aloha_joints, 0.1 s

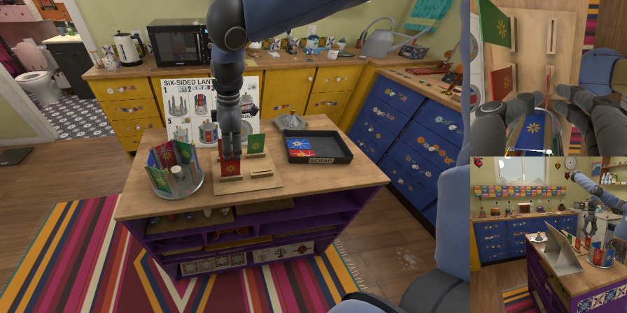R joints 129 29 -115 127 -67 24 7, 589 -86 152, 0 -1 -100, -100 3 -1, 16, tips 0 -19 174, 15 20 176, -15 19 177. Torso joints 573. Camera 137 -19 554, 72 -13 -68, -18 -98 0
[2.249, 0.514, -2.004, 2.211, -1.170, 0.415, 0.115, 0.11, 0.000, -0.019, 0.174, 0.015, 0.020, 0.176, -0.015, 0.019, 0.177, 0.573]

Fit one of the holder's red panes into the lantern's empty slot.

[2.218, 0.512, -2.014, 2.215, -1.162, 0.375, 0.112, 0.07, 0.000, -0.018, 0.174, 0.015, 0.018, 0.176, -0.015, 0.017, 0.177, 0.573]
